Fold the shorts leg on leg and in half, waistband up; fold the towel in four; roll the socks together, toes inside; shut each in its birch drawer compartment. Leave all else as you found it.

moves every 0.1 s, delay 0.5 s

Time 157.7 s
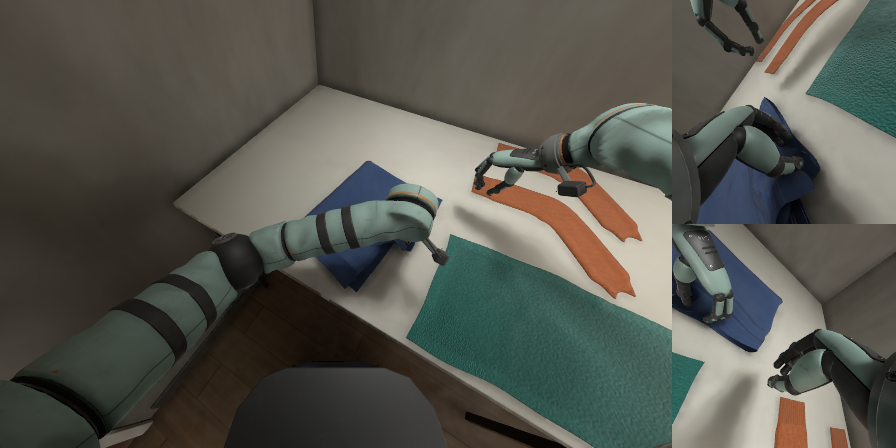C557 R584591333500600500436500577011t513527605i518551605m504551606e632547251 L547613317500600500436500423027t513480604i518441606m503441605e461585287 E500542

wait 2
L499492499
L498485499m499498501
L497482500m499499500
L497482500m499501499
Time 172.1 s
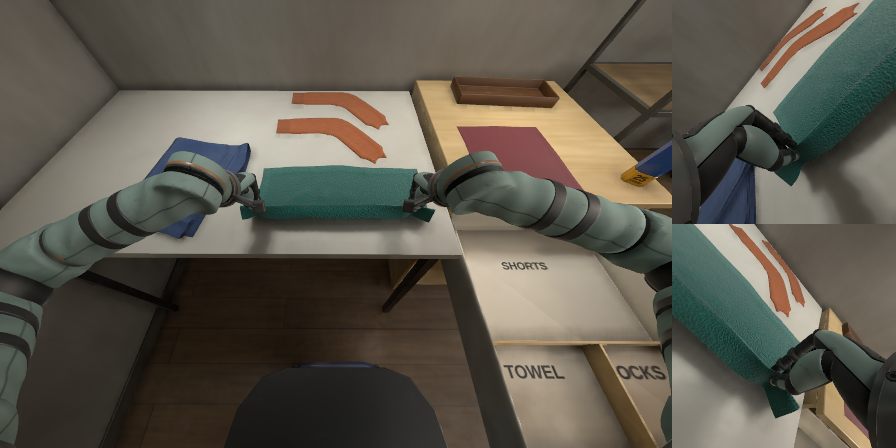C557 R547600330500600502500498600000t512529605i518541605m502540605e616563275 L456600330500600502500502400000t513471604i518458605m504459605e391572272 E500542

hold
hold
hold
R501497503499500500500 L500497503499500500500
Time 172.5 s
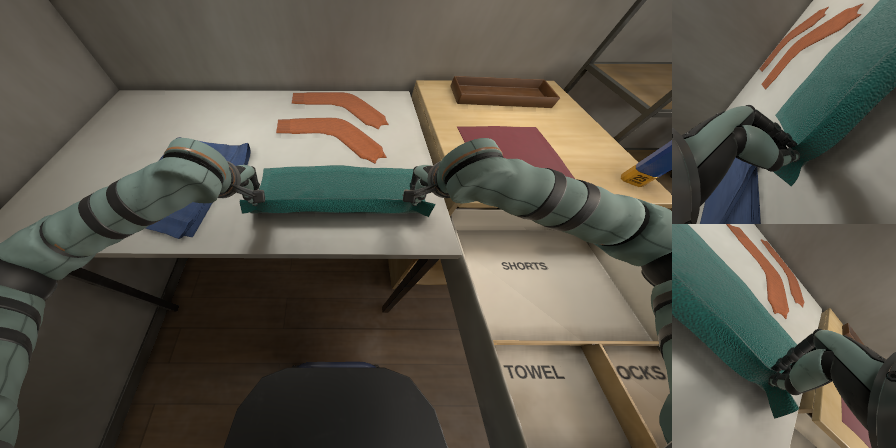C557 R547599332500600501500499600000t512529605i518541605m502540605e615563276 L456599332500600501500501400000t513471604i518458605m504459605e392571273 E500542

R501495507498500500500 L500496507498500500500
R501495508498500500500 L501496509498500500500
R501496508498499500500 L501496509498500500500
R501496509498499500500 L500496508498500500500
R501496509498500500500 L500496509498500500500
R500497509498500500500 L500497510498500500500
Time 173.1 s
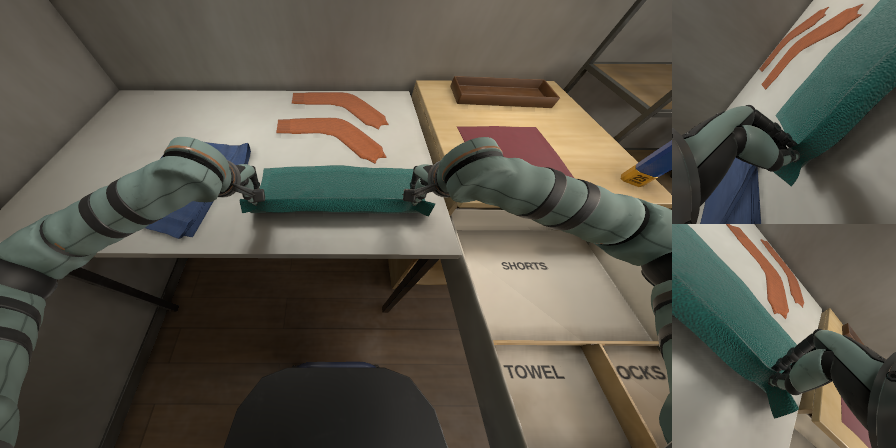C557 R548598334500600500500500600000t512529605i518541605m502540605e614562277 L456598333500600499500499400000t513471604i518458605m504459605e393571274 E500542

R500498510498500499500 L500498510498500500500
R500498511498500499500 L500498510498500500500
R500499510498500500500 L500498510498499500500
R500500511498500500500 L500500511498500500500
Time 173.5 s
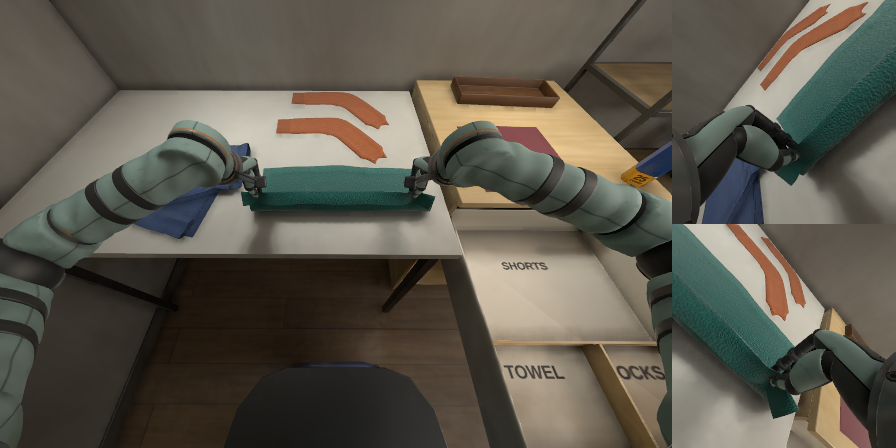C557 R548597338500600496499504600000t512529605i518541605m502540605e613561279 L457597337500600496500496400000t513471604i518458605m504459605e395569277 E500542

R501501512498500500500 L500501512498500500500
R500502512498500500500 L500502512498500500500
R500503511498500500500 L500503511498500500500
R500503510498500500500 L499504510498500500500
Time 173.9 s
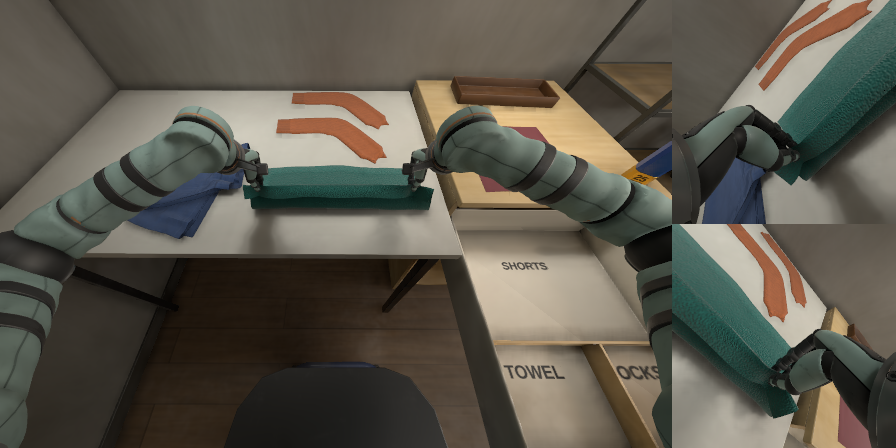C557 R548597343500600492499508600000t512529605i518541605m502540605e610561281 L457597342500600492500492400000t513471604i518458605m504459605e398569280 E500542

R500504509498500500500 L500504509498500500500
R500504508498500500500 L500504508498500500500
R500505507498500500500 L500504507498500501500
R501505506498500500500 L500505506498500500500
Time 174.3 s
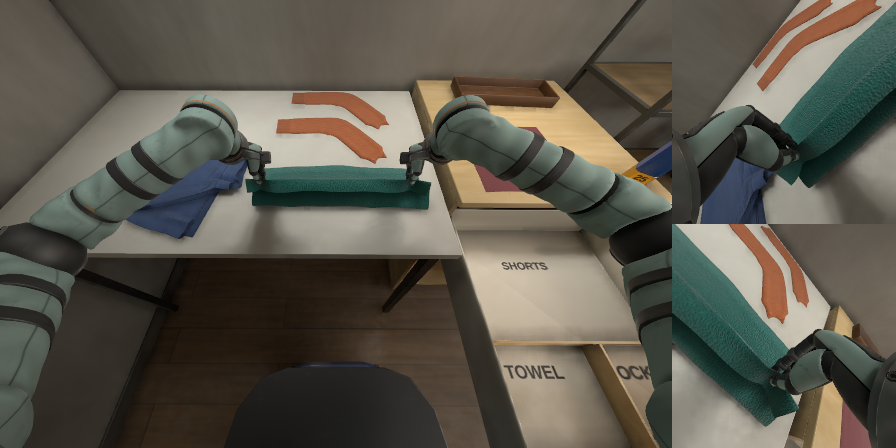C557 R548598348500599489499511599000t512529605i518541605m502539605e606561284 L457598348500599488500488401000t513471604i518459605m504459605e401569282 E500542

R501506505498500500500 L500506505498500500500
R500507504498500500500 L500506505498500500500
R500507504498500500500 L500507504498500500500
R500507504498500500500 L500507503498500500500
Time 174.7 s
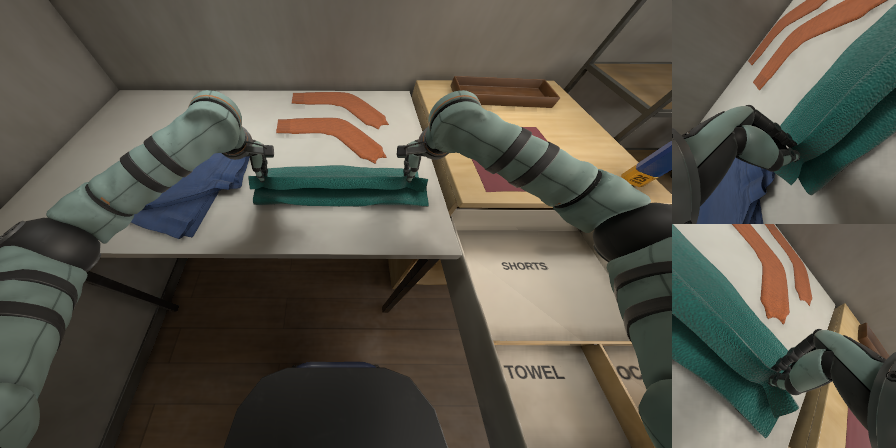C557 R548601352500599485499515599000t512529605i518541605m502539605e603562286 L457601352500599484501484401000t513471604i518459605m504459605e405569284 E500542

R500507503498500500500 L499506503
L499503501
R500500499 L500500499500500500500
hold
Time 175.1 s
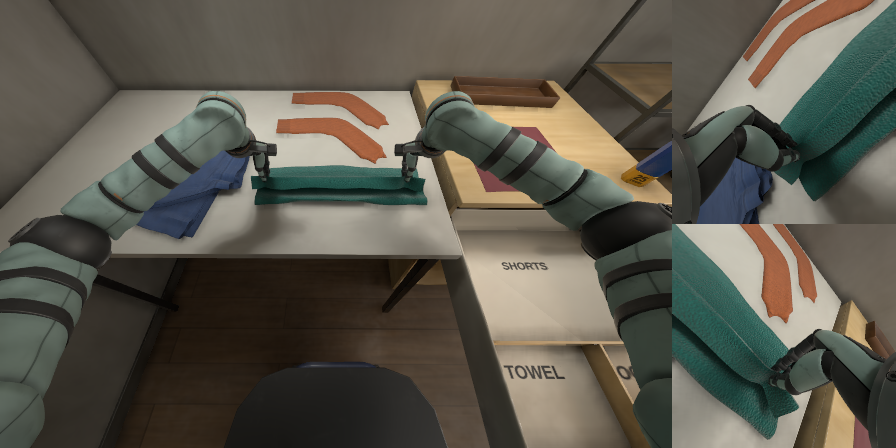C557 R548604355500598481499519598000t512529605i518541605m502539605e601564287 L457604355500598481500481402000t513471604i518459605m504459605e407570286 E500542

hold
hold
hold
R500498501501500500500 L500499501501500500500
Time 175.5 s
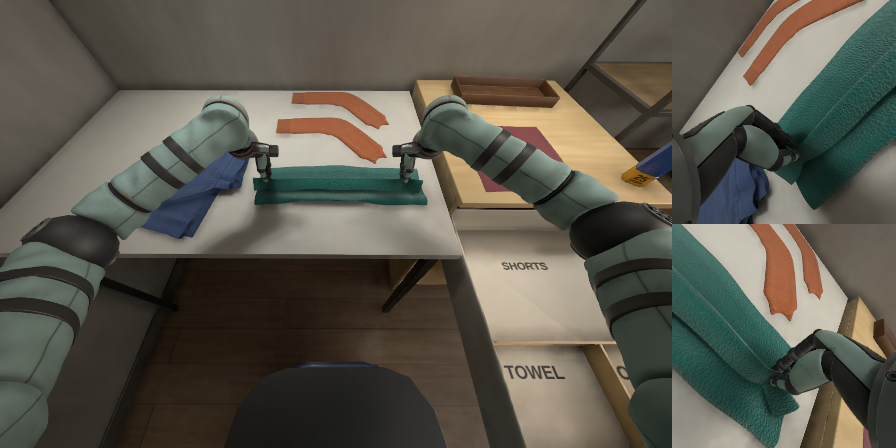C557 R548607356500598479499521598000t512529605i518541605m502539605e599565287 L457607356500598479501479402000t513471604i518459605m504459605e408571286 E500542

R500498502502500500500t503521492i499489495m501499498 L500499502502500500500t502480491i498509495m500500498
R500499502503500500500t501498500i500511501m501517502 L500499501503500500500t500502499i500488501m499483501
R500499501503500500500t500481501i501524501m500528502 L500499500503500500500t500519500i500477501m499473501
R500499499503500500500t498477500i496529500m500528501 L500499500503500500500t500523500i501475500m500477500
R500499498503500500500i497522499m502517499 L500499499503500500500i500479499m500485500
R500499498504500500500t500491499m501508499 L500499498503500500500t500509500i500489499m500492500
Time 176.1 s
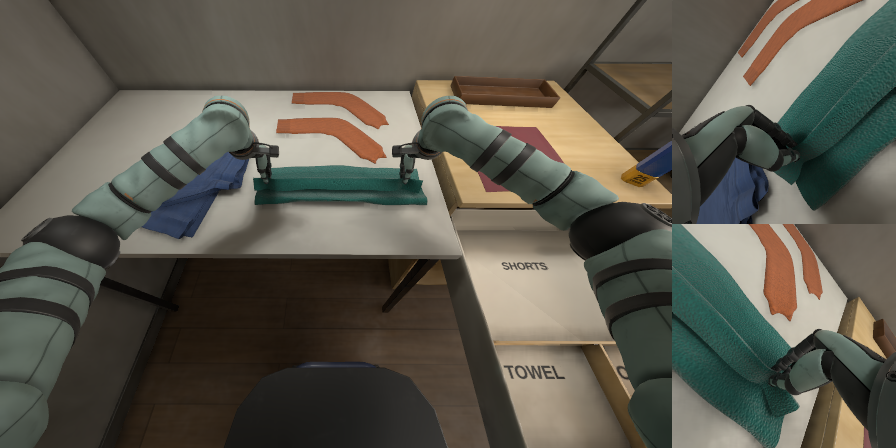C557 R548607357500598480499520598000t512529605i518541605m502539605e599565288 L457607356500598480500480402000t513471604i518459605m504459605e409571286 E500542

R500499498504500500500t500498499i499503499 L501499498503500500500i500496499m500496500
R500499498504500500500m500501500 L501499498504500500500
R500499498503500500500 L500499497504500500500
R500499497503500500500 L499499497503500500500
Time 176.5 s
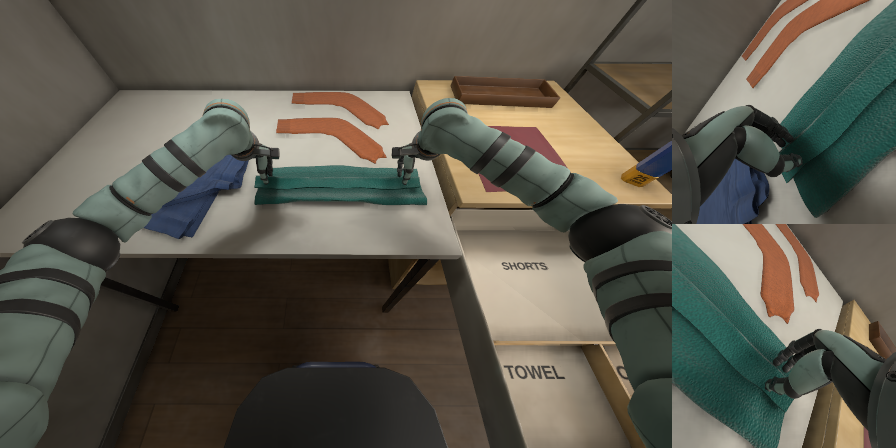C557 R548608358500599484499516599039t513513606i519564606m502566606e600566287 L457608357500599484500484401038t513486604i518437606m503435605e408572285 E500542

R500499497504500500500 L500499497503500500500
R499499496504500500500 L500498496504500500500i500500501
R500498496503500500500 L500498495504500500500
R500498495503500500500 L500499495503500500500
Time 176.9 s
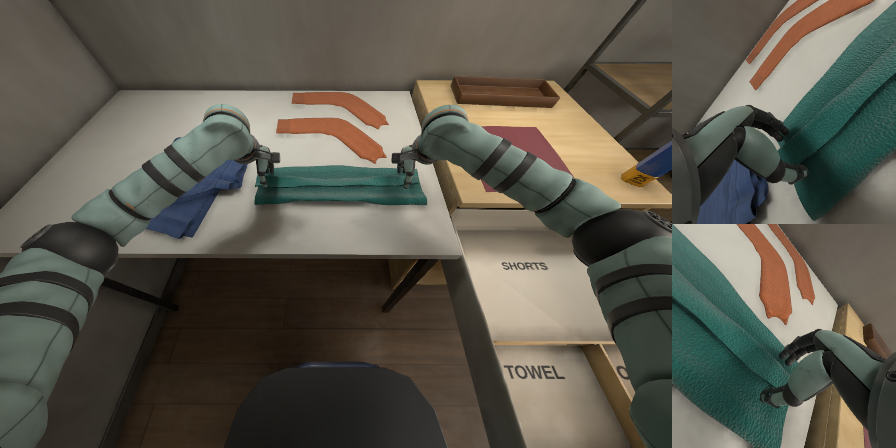C557 R548608357500599490499510599048t513509604i518570605m503570606e601567285 L457608357500599490500490401049t513491604i518430605m503430605e406573284 E500542

R500499495503500500500 L500499496502500500500
R500499495502500500500 L500499495502500500500
R500499495502500500500 L500498495503500500500
R500498496
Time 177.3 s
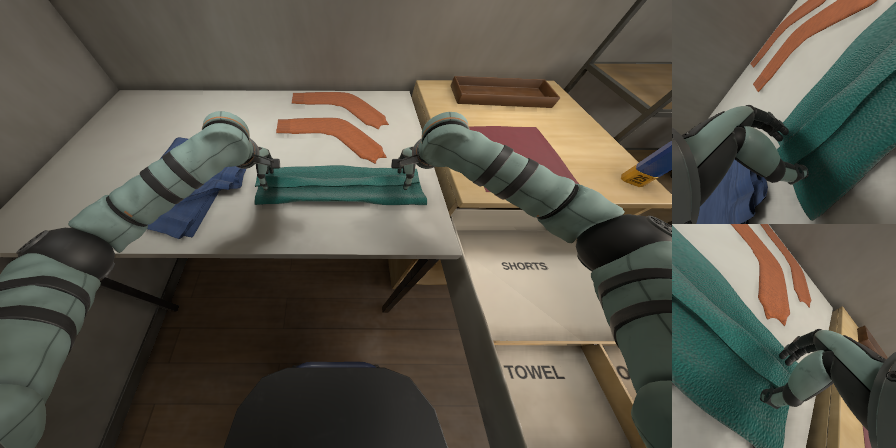C557 R548608356500600495499505600048t513509604i518570605m503570606e603568284 L457608356500600495500495400049t513491604i518430605m503430605e404575282 E500542

L500498498
hold
hold
R498499501502500500500t500498500i500502500m500502499 L501499501501500500500t500503500i500497500m500497500
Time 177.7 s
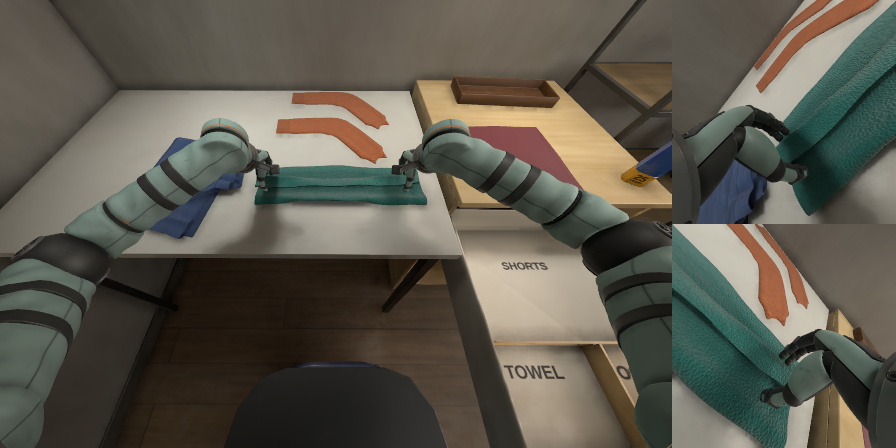C557 R548608355500600499499501600048t513509604i518570605m503570606e605569282 L457608354500600499500499400049t513491604i518430606m503430605e403576280 E500542

R496498502503500500500t500492500i500508500m500508499 L503499502503500500500t500508500i500492500m500492500
R495498502504500500500t500487500i500513500m500513500 L504498502504500500500t500514500i500486500m500486500
R495499503504500500500t500484499i500514500m500517500 L505498503504500499500t500517499i500484499m500483500
R495499503504500500500t500487499i500510500m500513500 L505499503504500499500
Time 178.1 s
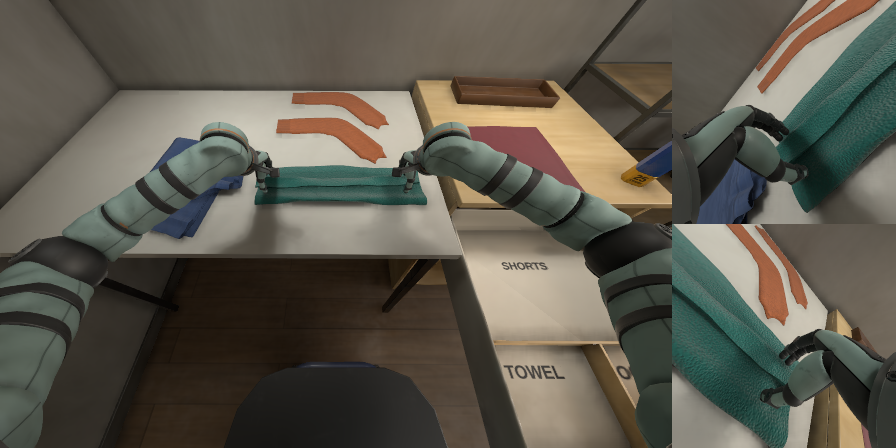C557 R548608355500600500499500600048t513509604i518570605m503570606e605569282 L457608354500600500500500400049t513491604i518430606m503430605e403576280 E500542

R495499503504500500500 L505499503504500500500
R495499503505500500500i500504499 L505498503505500500500i500498499
R495498504505500500500 L505498504505500500500
R494498504505500500500 L506499504505500500500
